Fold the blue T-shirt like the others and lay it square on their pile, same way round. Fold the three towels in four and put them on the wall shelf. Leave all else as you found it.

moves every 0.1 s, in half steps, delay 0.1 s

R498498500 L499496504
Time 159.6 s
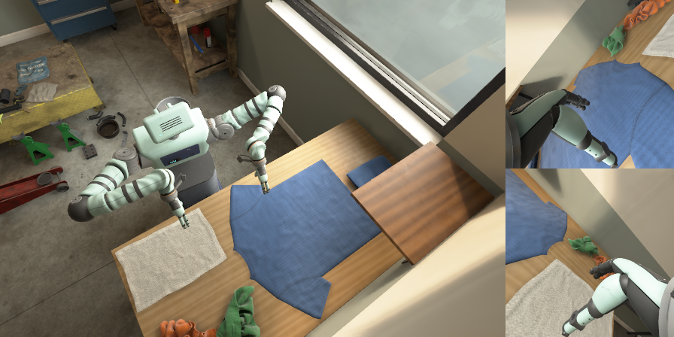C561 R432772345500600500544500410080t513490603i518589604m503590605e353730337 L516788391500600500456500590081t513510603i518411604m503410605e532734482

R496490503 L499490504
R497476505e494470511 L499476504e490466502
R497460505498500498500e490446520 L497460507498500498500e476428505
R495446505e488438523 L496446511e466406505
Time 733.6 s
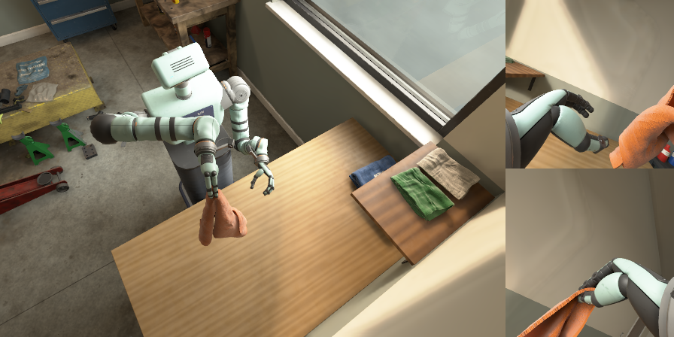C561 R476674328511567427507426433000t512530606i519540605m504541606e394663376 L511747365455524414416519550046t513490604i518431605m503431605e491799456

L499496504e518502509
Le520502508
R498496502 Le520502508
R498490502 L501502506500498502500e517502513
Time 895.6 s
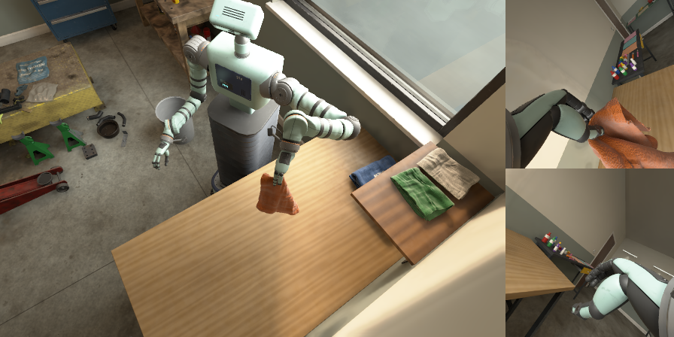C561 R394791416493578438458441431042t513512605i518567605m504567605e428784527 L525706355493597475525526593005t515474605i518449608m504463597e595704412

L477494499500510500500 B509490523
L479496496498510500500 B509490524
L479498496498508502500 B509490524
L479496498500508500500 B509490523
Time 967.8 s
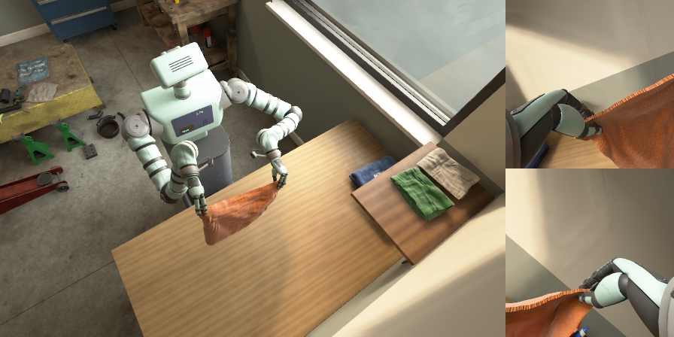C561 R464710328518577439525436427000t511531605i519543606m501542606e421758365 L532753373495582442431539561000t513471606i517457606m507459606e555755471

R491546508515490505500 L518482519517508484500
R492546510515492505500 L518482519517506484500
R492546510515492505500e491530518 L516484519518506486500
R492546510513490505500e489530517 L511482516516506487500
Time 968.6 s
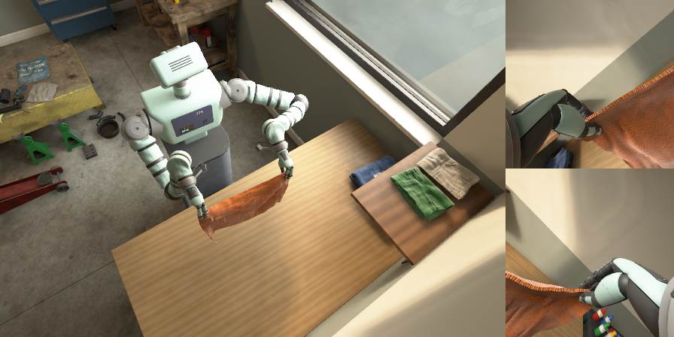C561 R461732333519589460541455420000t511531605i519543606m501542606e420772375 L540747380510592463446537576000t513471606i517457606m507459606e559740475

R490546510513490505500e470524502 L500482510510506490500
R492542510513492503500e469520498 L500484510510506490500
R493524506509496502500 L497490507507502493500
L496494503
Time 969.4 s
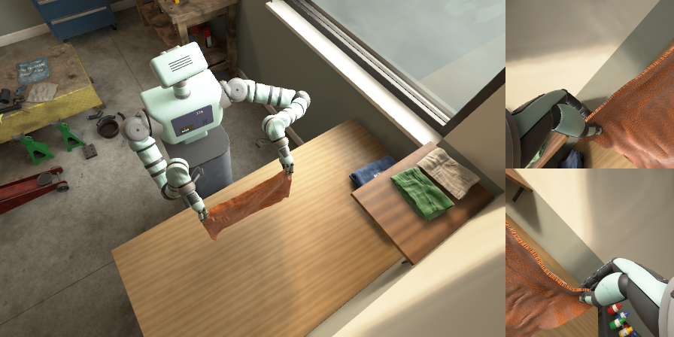C561 R460744335519594471548466419000t511531605i519543606m501542607e414778377 L541744383518594471453534581000t513471606i517457606m507459606e560735474

hold
hold
L496496501
R498496500 L494496499
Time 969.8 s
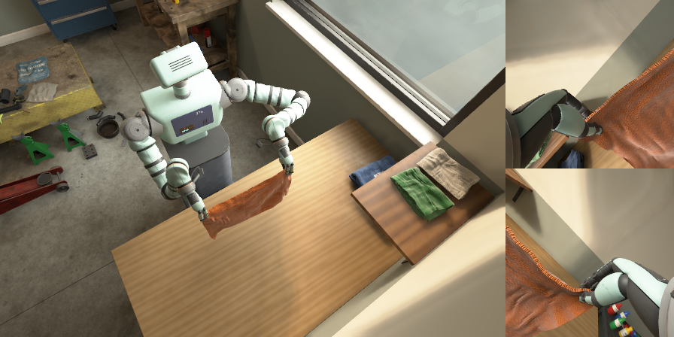C561 R460744335519594471547466419000t511531605i519543606m501542607e414778377 L541744383518594471453534581000t513471606i517457606m507459606e560735474

hold
L496496501
R496498501
hold
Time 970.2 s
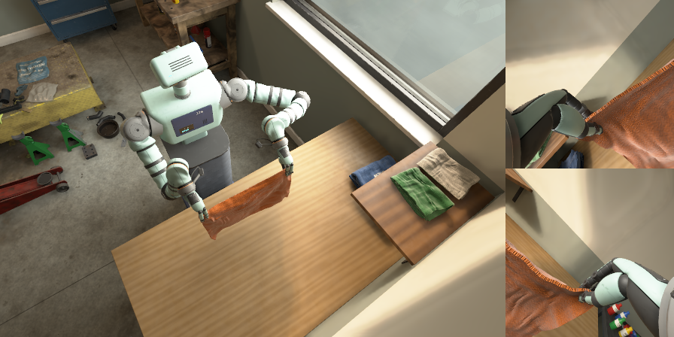C561 R460744335519594471547466419000t511531605i519543606m501542607e414778377 L541744383518594471453534581000t513471606i517457606m507459606e560735474

hold
hold
hold
hold
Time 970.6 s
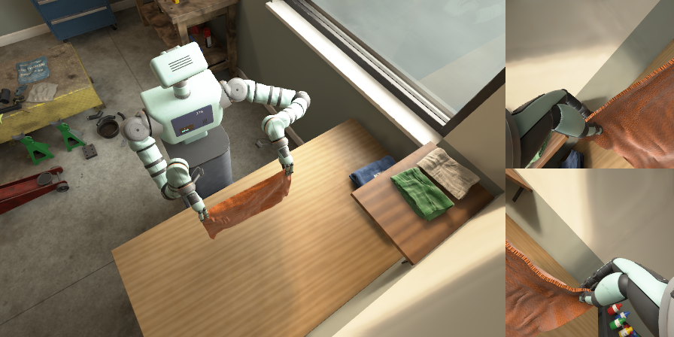C561 R460744335519594471547466419000t511531605i519543606m501542607e414778377 L541744383518594471453534581000t513471606i517457606m507459606e560735474

hold
hold
hold
hold
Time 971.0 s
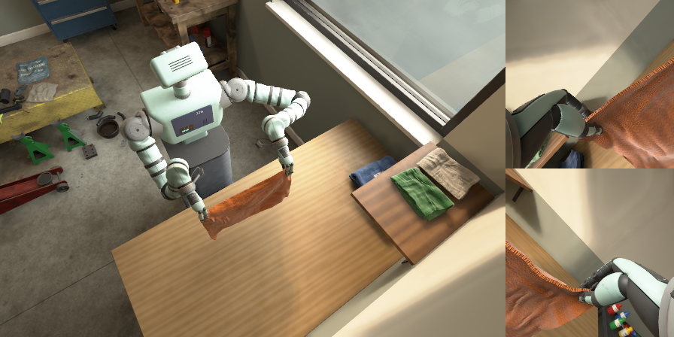C561 R460744335519594471547466419000t511531605i519543606m501542607e414778377 L541744383518594471453534581000t513471606i517457606m507459606e560735474

hold
hold
hold
hold
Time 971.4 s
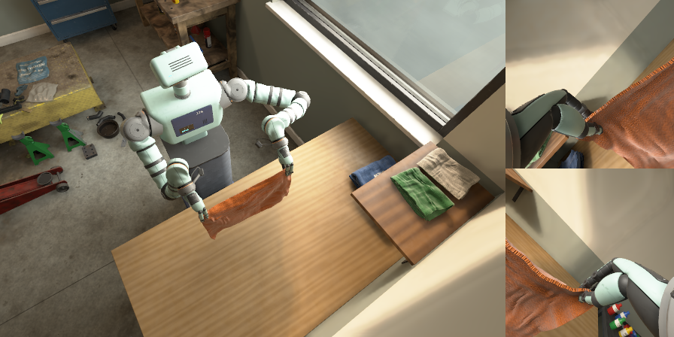C561 R460744335519594471547466419000t511531605i519543606m501542607e414778377 L541744383518594471453534581000t513471606i517457606m507459606e560735474

hold
hold
hold
hold
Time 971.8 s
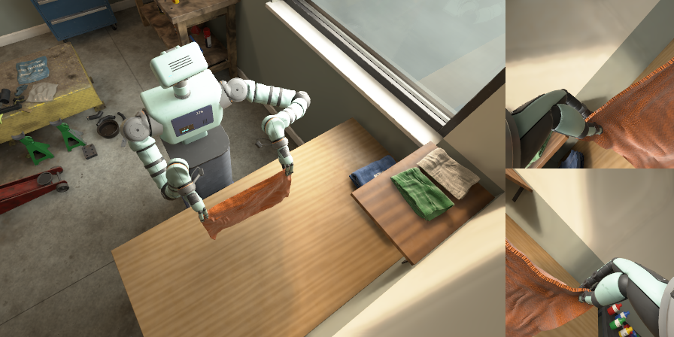C561 R460744335519594471547466419000t511531605i519543606m501542607e414778377 L541744383518594471453534581000t513471606i517457606m507459606e560735474

hold
hold
R492514510e476510495 L492514512500500502500
R486530519502498502500e456522495 L488530521502500502500
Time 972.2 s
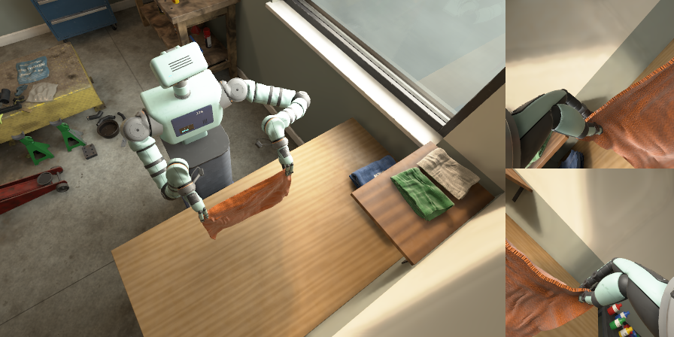C561 R460744335519594471547466419000t511531605i519543606m501542607e414778377 L541744383518594471453534581000t513471606i517457606m507459606e560735474

R484536522e450522496 L484534524
R484536522502500502500e450520496 L484534524502500502500
R486536519502500502500e450518496 L488536521504500501500
R489534517504500501500e457516501 L489534517504500501500
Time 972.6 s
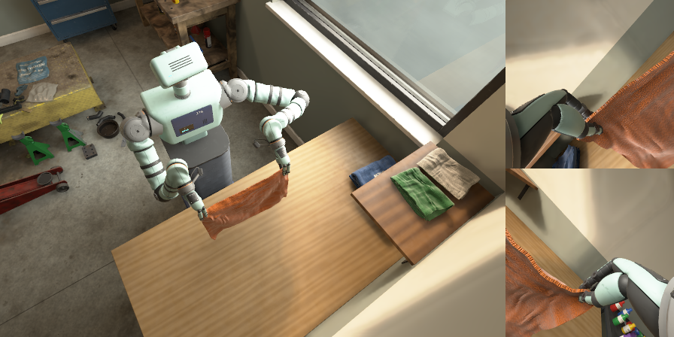C561 R457752339518594472548467419000t511531605i519543606m501542607e404783377 L538752387517595472452533582000t513471606i517457606m507459606e560738479

R492532510e466514503 L492530510
R495528505 L495528505
R496526503 L496528503
R496526503 L496524503
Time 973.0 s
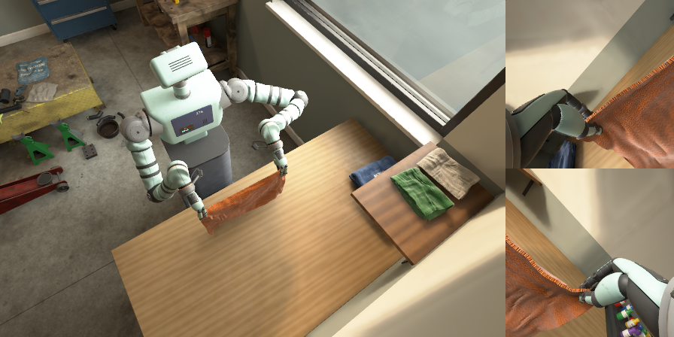C561 R456760342517595474548469418000t511531605i519543606m501542607e396786377 L537760390516595474452531582000t513471606i517457606m507459606e559742481

R498524498 L500524498
R502522491 L505522493
R509518482502500502500 L509518484502500502500
R513516475 L513514475
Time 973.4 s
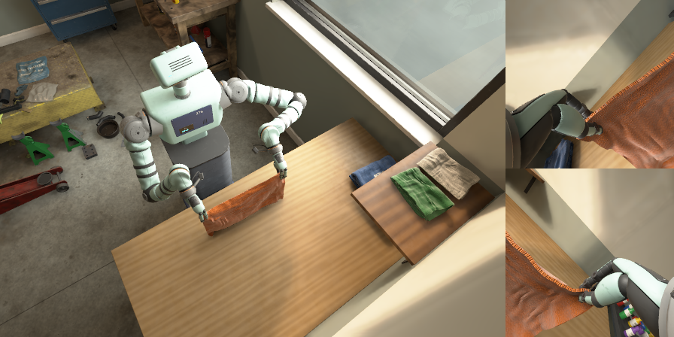C561 R456766341517595474548469418000t511531605i519543606m501542607e390788378 L538766389516595474452531582000t513471606i517457606m507459606e559746482

R516514470 L516514470502500502500
R516514470502500502500 L514514470
R517512472 L515512472502500500500
R517514472502500500500 L515514472502500502500
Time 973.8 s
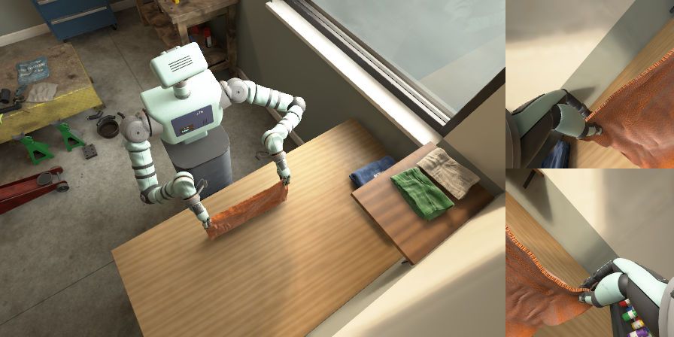C561 R460770334515596476549471418000t511531605i519543606m501542607e389786375 L541770383515596476452528583000t513471606i517457606m507459606e558749478

R516518470 L518518470
R517522466502500502500 L519522465
R521524465 L519524465502500500500
R521524465e498482482 L519524465502500502500
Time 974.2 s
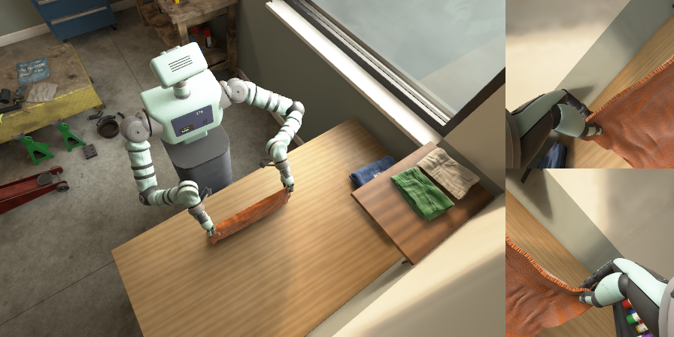C561 R464774327514596477549473417000t511531605i519543606m501542607e389783372 L545775375514596477451527583000t513471606i517457606m507459606e556752473

R519522465500498500500 L521522463
R519522465502498500500 L519522465500500500500
R519522465502500500500 L520524467502500500500
R521524465 L519522465
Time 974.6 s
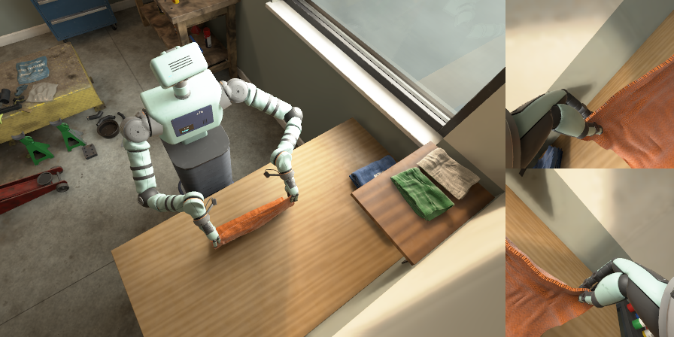C561 R470781319514597479550475417000t511531605i519543606m501542607e390780369 L550781367513597479451525584000t513471606i517457606m507459606e554755467

R521524465500500500500 L521522465
R519522465 L521524465
R519522465 L519522465
R521522465 L519520465
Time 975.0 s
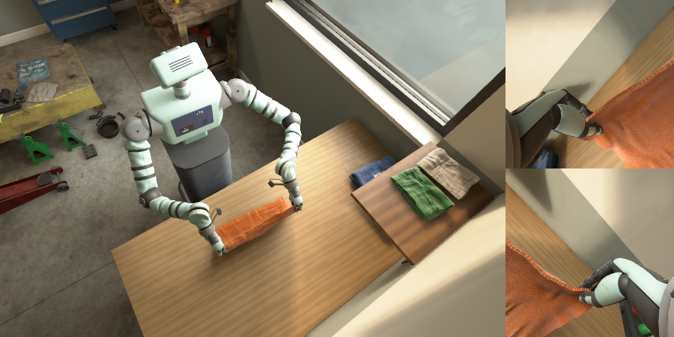C561 R475787311513597480550476417000t511531605i519543606m501542607e393777367 L555787359513597480451524584000t513471606i517457606m507459606e552757461

R522522467 L519522465500500500500
R520522467 L519522465
R518520470 L516522470
R515518474 L513518475
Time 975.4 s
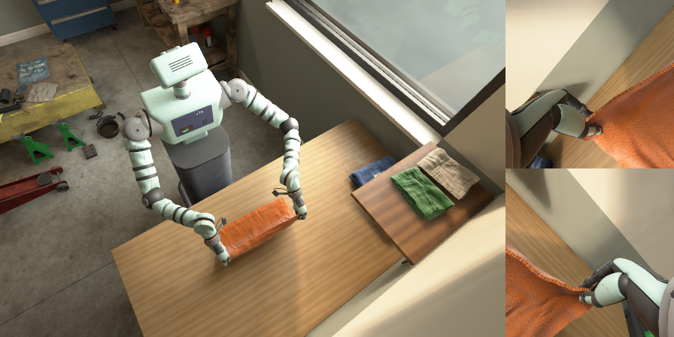C561 R480792303513597480550476417000t511531605i519543606m501542607e398773365 L560793351512597480451523584000t513471606i517457606m507459606e548758454

R512516479 L512516481
R509514484 L509514484
R505506493 L504506491
hold
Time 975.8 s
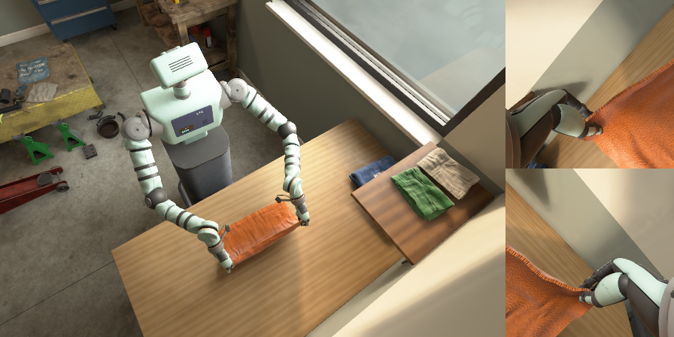C561 R483797297514597479550475417000t511531605i519543606m501542607e402770364 L563797345512597480451524584000t513471606i517457606m507459606e546759449

hold
hold
hold
hold
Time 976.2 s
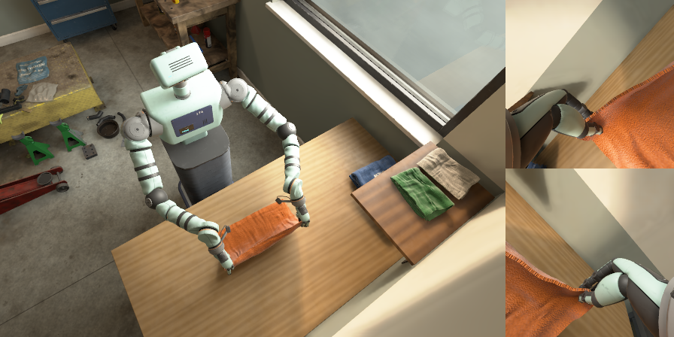C561 R483797297514597479550475417000t511531605i519543606m501542607e402770364 L563798345513597480451524584000t513471606i517457606m507459606e545759448

hold
R498496502 L500496502
hold
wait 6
R490502512498500498500 L492500512496500499500
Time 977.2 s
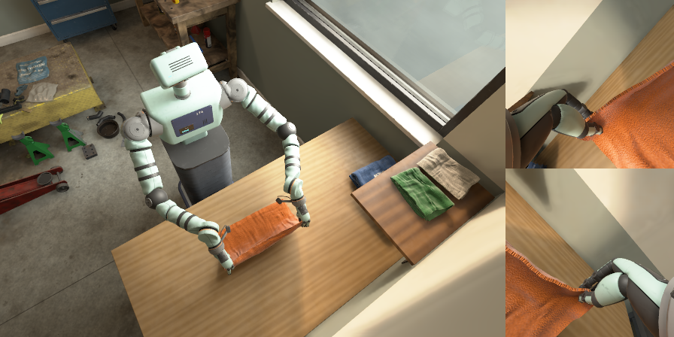C561 R483797297514597479550475417000t511531605i519543606m501542607e402770364 L564798345513597480451524584000t513471606i517457606m507459606e545759448

R482508522493500497500 L486506521493500497500
R481508524491502498500 L483508524491500496500
R481510526493502497500 L481508524491500496500
R480512531493500495500 L481510528491500496500e503518532
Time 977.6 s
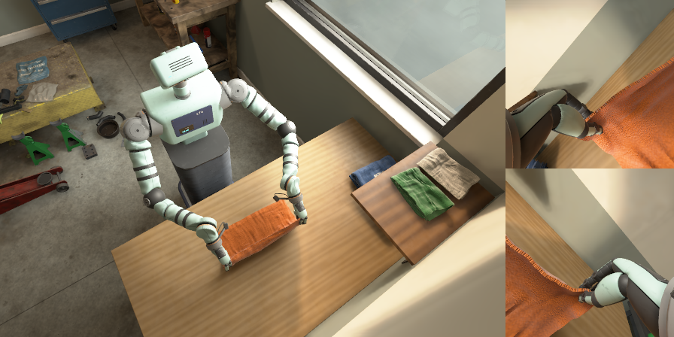C561 R480799301515596475548471418000t511531605i519543606m501542607e398775366 L561799349515596474451530582000t513471606i517457606m507459606e546762453

R476514534491500494500 L480514533491500494500e501520536
R476516534489500494500 L477516535490502492500
R477516535489500494500e464528522 L477516535488502492500
R477516537489500494500 L477516535489500494500
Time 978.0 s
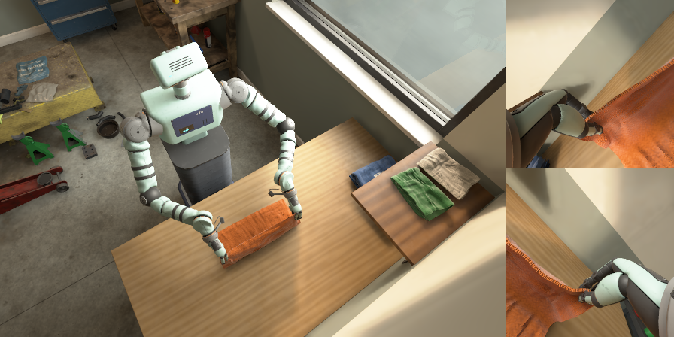C561 R476803308519593468547462420000t511531605i519543606m501542607e390782371 L557803356519592467454538580000t513471606i517457606m507459606e546767462

R477518537491500494500 L477516537489500494500
R478520533491500494500 L477518535491500494500
R478522533491500494500 L478522533491500494500
R478522533491500494500 L480524533491500494500
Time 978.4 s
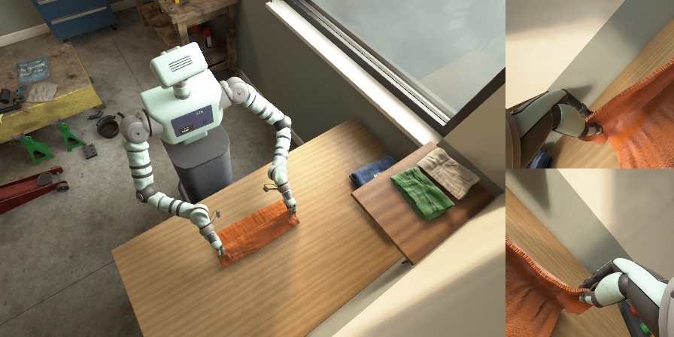C561 R471808316523589460545454423000t511531605i519543606m501542607e383788378 L552807363523589460455547576000t513471606i517457606m507459606e544774472

R480522533491500494500 L480524533491500494500
R480522533491500494500 L480522533491500494500e480524533
R482522530491500494500 L479522529491500496500e480520531
R483522526493500495500 L483522526493500495500e479520525
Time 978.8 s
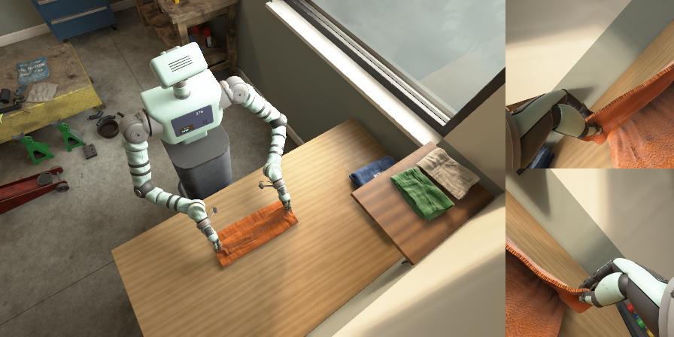C561 R467813322527585454543447427000t511531605i519543606m501542607e377794386 L549813370527584453457554573000t513471606i517457606m507459606e539781480

R486522521493500497500 L486520521493500495500e480520521
R488522519493500497500 L488520519493500495500
R488520519493500495500 L488520519493500497500
R488520519493500495500 L488520519495500497500
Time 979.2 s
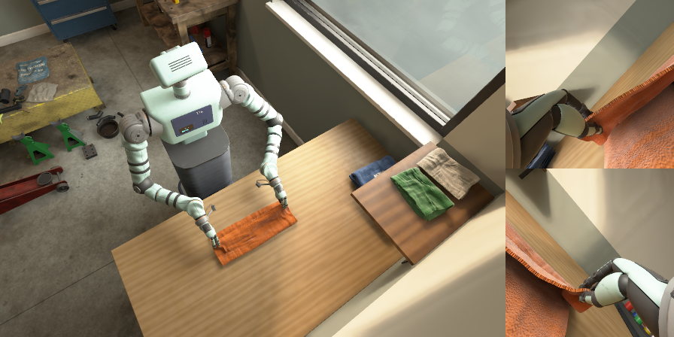C561 R465818327529581450541442430000t511531605i519543606m501542607e373797392 L546818374529581449459559570000t513471606i517457606m507459606e535785486

R488518519495500497500e489506517 L490520519495500495500
R492510512498500498500 L492510512
hold
R498500500
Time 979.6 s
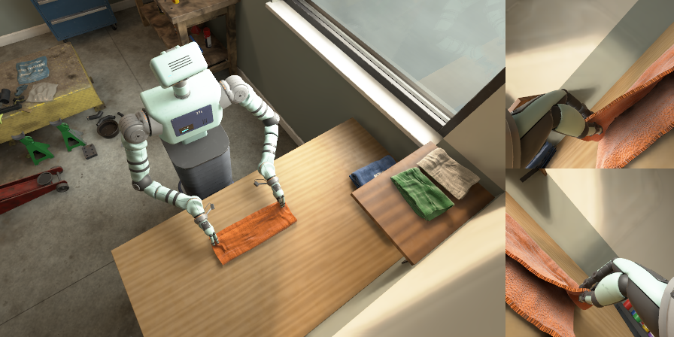C561 R463822330531579447540439432000t511531605i519543606m501542607e371798396 L544822377531579446460562568000t513471606i517457606m507459606e531788489

R498498500 L500498500
hold
L498496502
hold
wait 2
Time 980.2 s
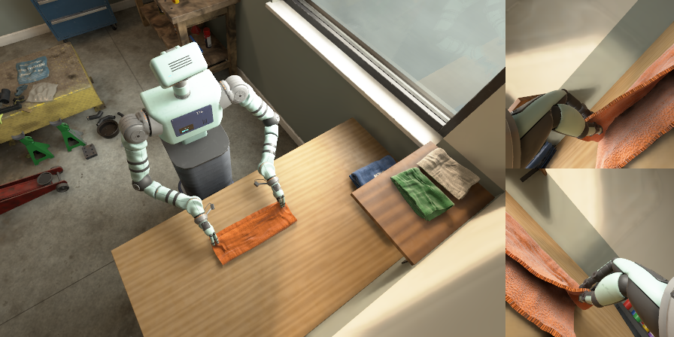C561 R463822330531579447540439432000t511531605i519543606m501542607e371798397 L544822377531579447460562568000t513471606i517457606m507459606e531788489

R497502507498500498500 L499502504498500500500
R496508511 L498508509
R495510513 L498508511498500498500
R495508515498500498500 L498508511
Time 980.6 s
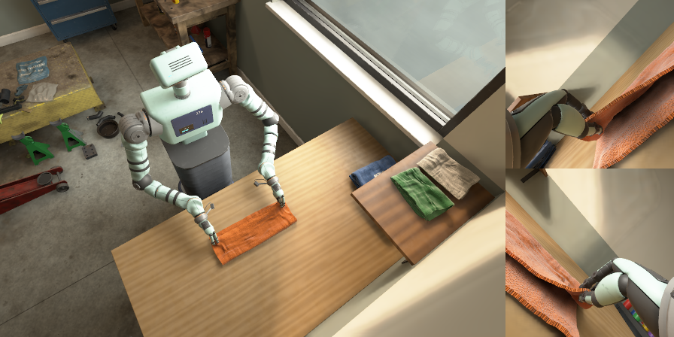C561 R463823331531578447540438432000t511531605i519543606m501542607e371799398 L544823378531578446460562567000t513471606i517457606m507459606e530789490

R497508515 L496510511498500498500
R497510515498500498500 L496510511498500498500
R497510515 L498510509
R497508513498500498500 L498508509498500498500
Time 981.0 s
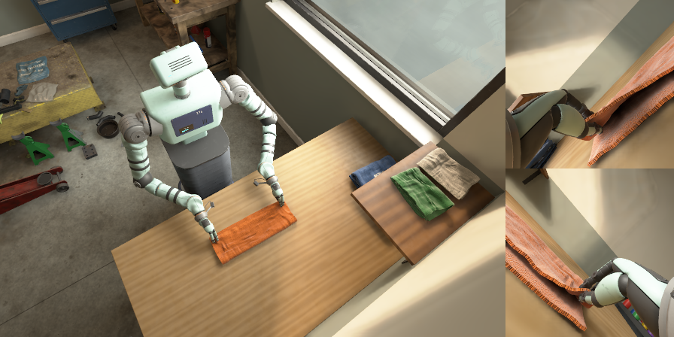C561 R462826334532577445539437433000t511531605i519543606m501542607e370800401 L544826380532577445461564566000t513471606i517457606m507459606e528790492

R495504507
hold
hold
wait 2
R500496502t504524490 Lt502474489i499516493m497508495
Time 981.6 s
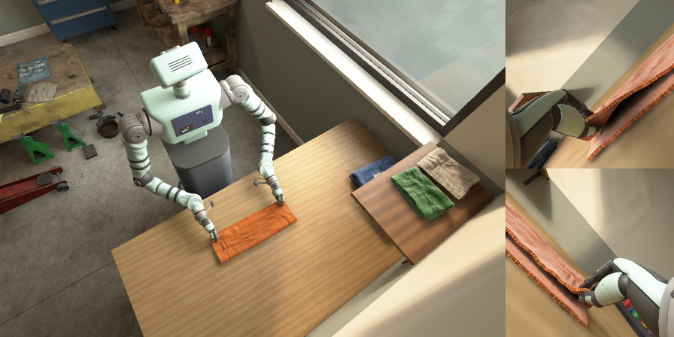C561 R462827335533577445539436434000t511531605i519543606m501542607e370800403 L544827381532576444461565566000t513471606i517457606m507459606e527791493

R500494500t503514494i498493497m502497497 L500494500t501483494i500507497m497501498
R498492500t502495499i499510500m502512500 L500492500t500502498i501488501m498486500
R498492500t501482500i499520500m501520500 L500492500t500516499i500479500m500476500
R500494500t502479499i499522499m501521499 L500492500t499520499i500478499m501479499
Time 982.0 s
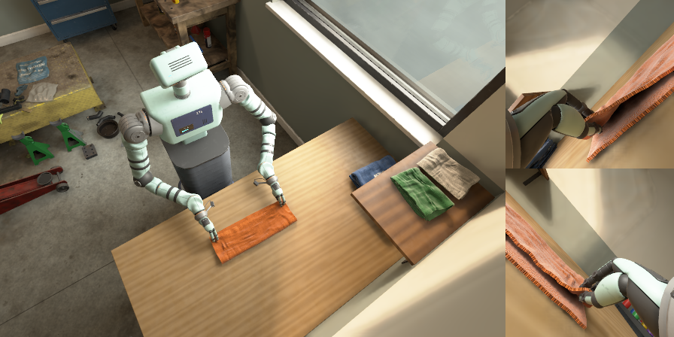C561 R462826335533577445539436434001t511531605i519545606m502545606e370800403 L544827381532576444461565566001t513469605i518454606m503456606e527791493

R500492500t500483500i499517499m501516499 L498492500m500484499
Rt500493499i499508499m501508499 L498492500t500508500i500494499m500493500
R498492498t500498500m501503500 L500492500t500502500m500497500
L500492500
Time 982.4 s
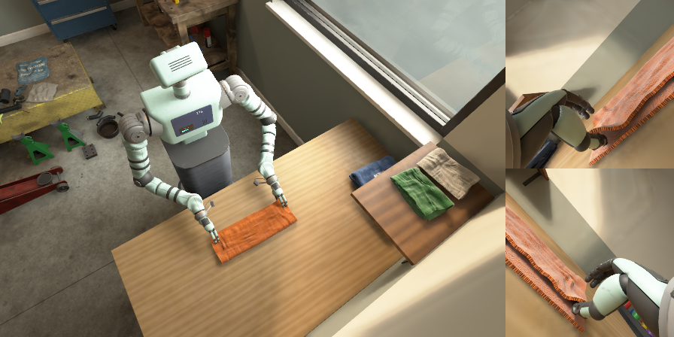C561 R462826335533577445539436434042t513512604i518567605m503567605e370800403 L544826381532576444461565566042t512488605i518433605m503434605e527790493

R498494500i500499500
R497490505 L497490505
R493488507 L495488507
R491488508 L494488509
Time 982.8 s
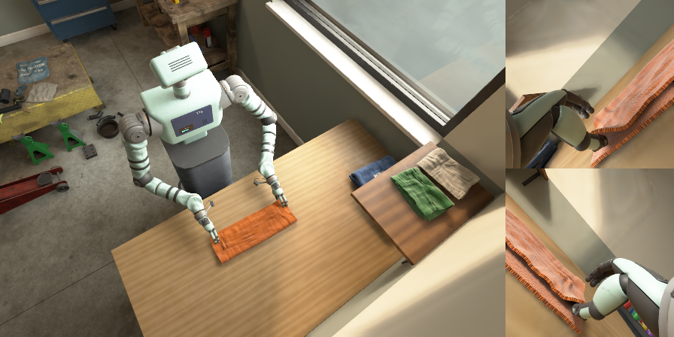C561 R462824335533577445539436434043t513512604i518567605m504567605e370800403 L544824381532576444461565566042t513488605i518433605m504433605e528790493

R492488510 L492488510
R492488510 L492488510e507492507
R491488508 L494486509e507492507
R491482506500500502500 L496482509502500500500
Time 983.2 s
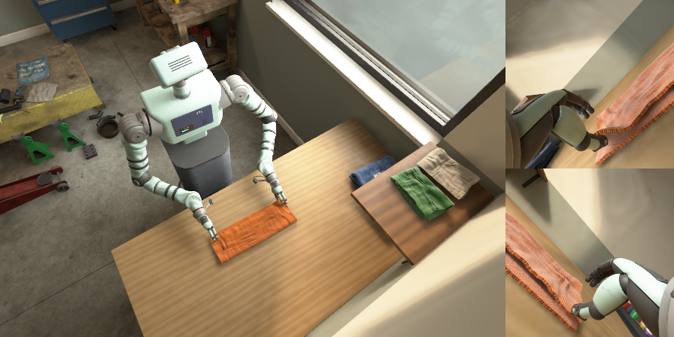C561 R461822337533577445539436434042t513512604i518566605m504567605e368800404 L543822383532576444461565566042t513488605i518433605m504433605e528789495

R491476506502500502500 L493476507502500502500
R491472506504500501500e488496490 L495472507503500504500
R491470504504500501500e489494488 L495470505505500503500
R491470504505500503500e492496489 L495470505504500501500
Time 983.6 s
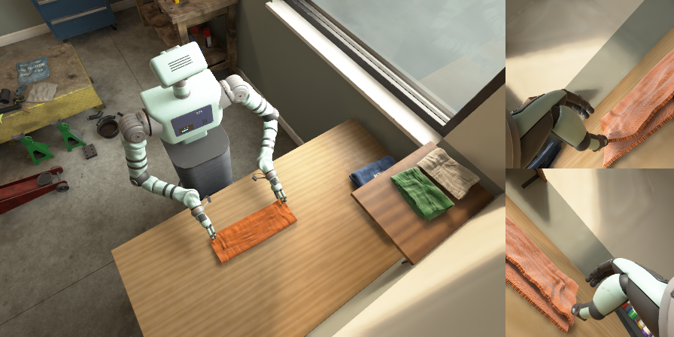C561 R459818338532578446539437433042t513512604i518566605m504567605e365800403 L542818384531578445460563567042t513488605i518433605m504433605e531787497

R490470502e494496491 L497470505504500501500
R490468502503500504500 L497468505504500501500
R491470504505500503500 L495470507503500504500
R495482503 L497482505
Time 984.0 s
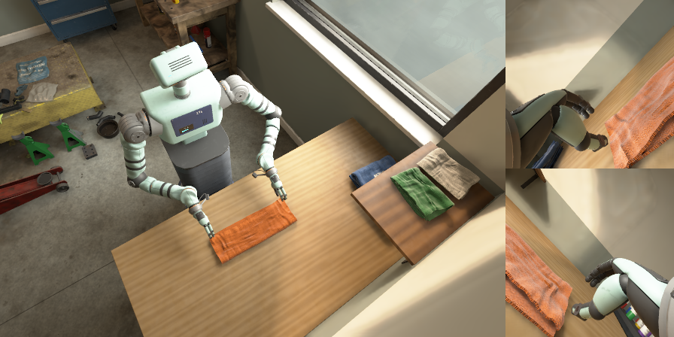C561 R457812339530580449541440431042t513512604i518566605m504567605e364799401 L542812385530580448460560569042t513488605i518433605m504433605e534784497

R496492503
hold
R498498500
hold
hold
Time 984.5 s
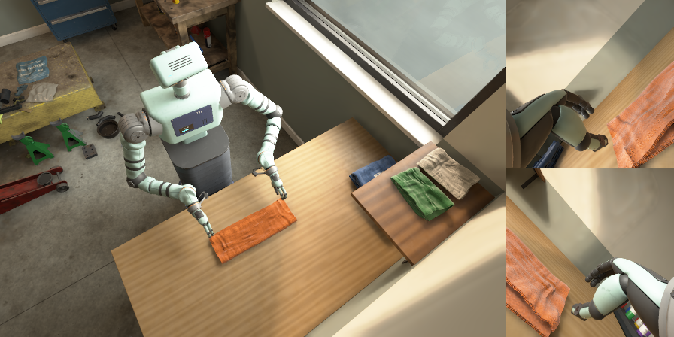C561 R456810339530581450541442430042t513512604i518566605m504567605e363798401 L541810386529581449459559569042t513488605i518433605m504433605e535784497

B499501498
B498505490
B495510478
B493515467
L501496506500500500500 B491520457
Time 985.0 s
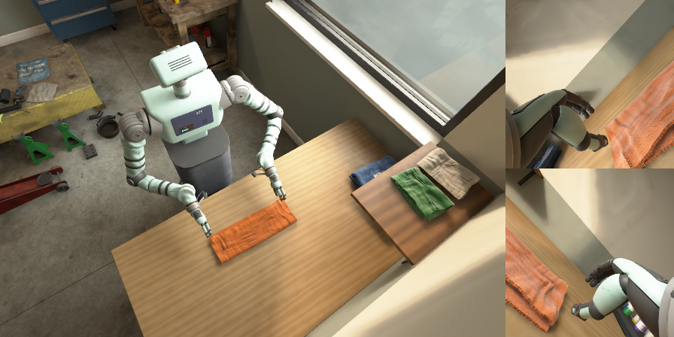C561 R453810340528581449539442429042t513512604i518566605m504567605e363798405 L540810383528581448461559571042t513488605i518433605m504433605e537784496

B489525448
B487528439
B486531433
L500498502 B485534428
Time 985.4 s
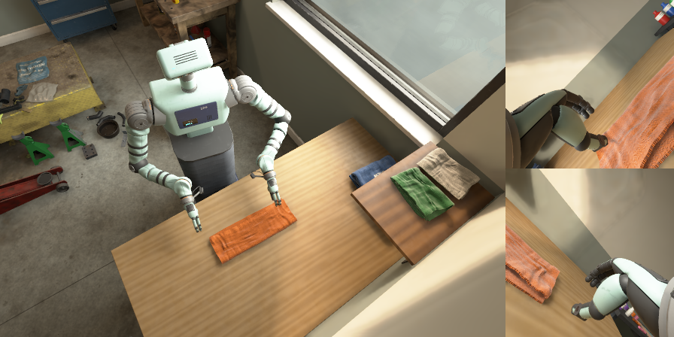C561 R441810347520581445527442424042t513512604i518566605m504567605e362798425 L533810377519581444473559576042t513488605i518433605m504433605e548783487

B485536425
B485536423
B485536423
B485535425
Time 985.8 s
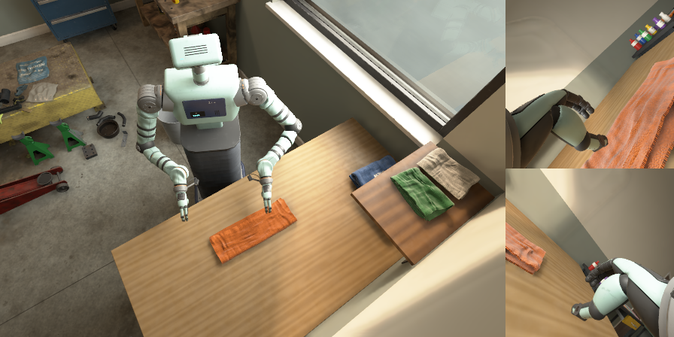C561 R425810360507581442509442419042t513512604i518566605m504567605e366798454 L522810368506581441491559580042t513488605i518433605m504433605e561784472

B485533429
B486531435
B488527442
B489523450
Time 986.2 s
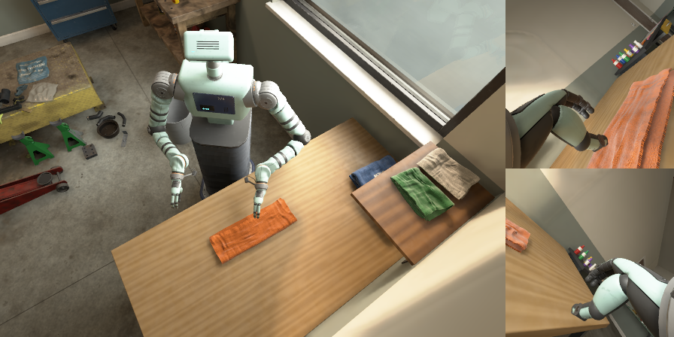C561 R414810375494581442491442419042t513512604i518566605m504567605e376798480 L510810362493581441509559580042t513488605i518433605m504433605e571784455

B491519459
B494515469
B496509480
hold
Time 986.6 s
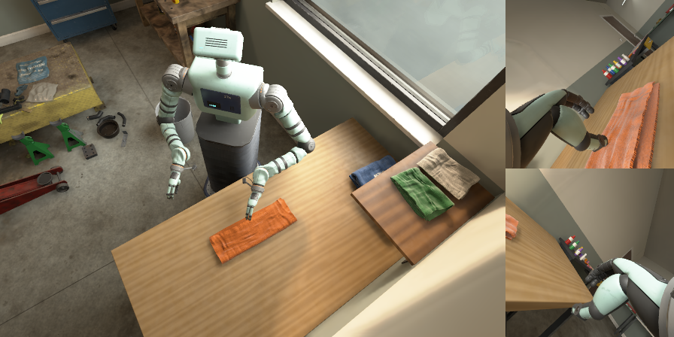C561 R408810385486581443481442421042t513512604i518566605m504567605e384798494 L502810360485581443519559578042t513488605i518433605m504433605e574784444

hold
hold
hold
hold
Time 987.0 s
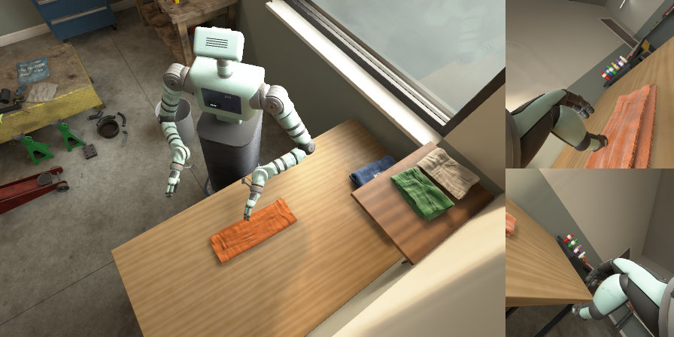C561 R407810386485581444480442421042t513512604i518566605m504567605e385798496 L500810360485581443520559578042t513488605i518433605m504433605e575784443

hold
hold
hold
hold
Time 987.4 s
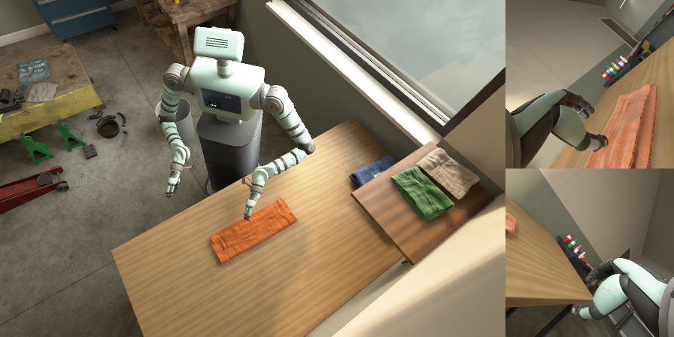C561 R408810386485581443480442421042t513512604i518566605m504567605e385798496 L501810360485581443520559578042t513488605i518433605m504433605e575783443

L504500497505510495500t500505500i500496500m500495500
L509502494511520492500t500510500i500490500m500490500
L512504491512522491500t500512500i500488500m500488500
L512504491514522491500
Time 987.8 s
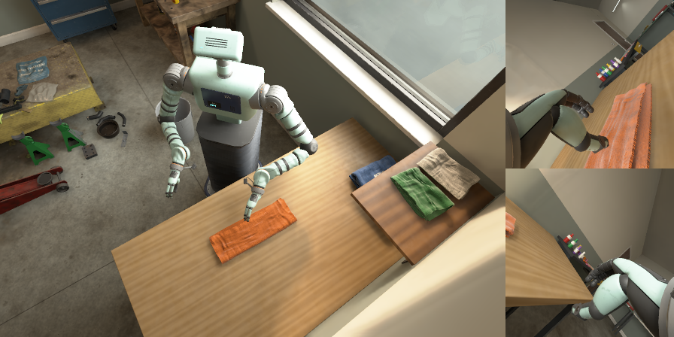C561 R407810387485581443480442421042t513512604i518566605m504567605e385798496 L501811359483583447528555579050t512492605i518429605m504429605e578779440

L512502491514522491500
L511504492512522489500
L511504492512522489500
L511504492514522491500
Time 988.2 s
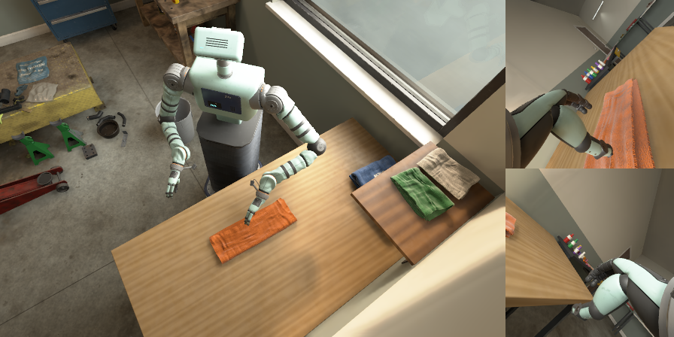C561 R408810386485581443480442421042t513512604i518566605m504567605e385798496 L504813357482589459545545577067t512500605i518421605m504421605e583767432

L512502491514522491500
L512502491512524491500
L511504492512524491500
L509504492514522489500
